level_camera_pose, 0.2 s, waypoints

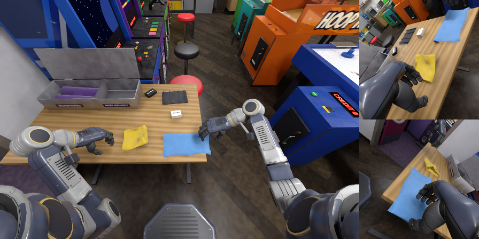R 146 584 338, -13 99 0, -99 -13 -4, 50, tips 15 14 125, 22 79 125, 4 79 125, -13 79 122, -27 82 109. L -316 534 264, 0 100 0, -57 0 -82, 35, tips 15 -22 124, 21 -72 125, 4 -72 125, -13 -72 121, -27 -74 109. Base. Head 0 52. Camera 647, 0 79 61, 100 0 0
R537646334487599500401487496050t500500500i500500500m500500500r500500500l500500500 L421634316500600500443500418035t500500500i500500500m500500500r500500500l500500500 B500500500 E500500

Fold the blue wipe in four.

R537646331487599500401487496050r500499500 L421634316500600500443500418036 B514500500
